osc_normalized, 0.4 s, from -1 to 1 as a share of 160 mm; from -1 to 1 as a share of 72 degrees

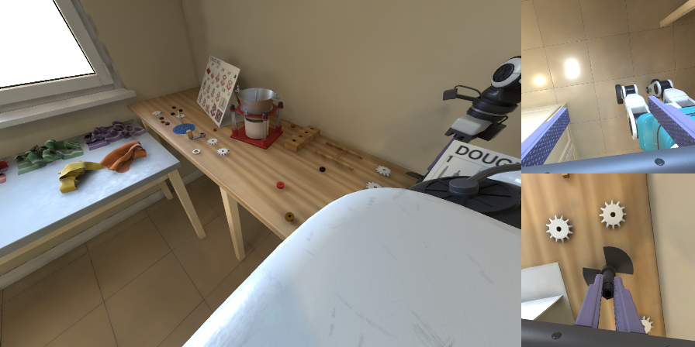R 23 -733 112, 0 -1 -100, -33 -94 1, 17. L 257 270 308, 0 0 -100, 0 -100 0, 128. Base. Head -46 43. Camera 127 -59 466, 51 -52 -68, -72 -70 0

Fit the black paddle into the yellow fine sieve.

[0.548, 0.166, 0.317, 0.002, -0.002, -0.178, 1.00, 0.000, 0.000, 0.000, 0.000, 0.000, 0.000, -1.00, 0.000, 0.000, 0.000, 0.000, 0.000]
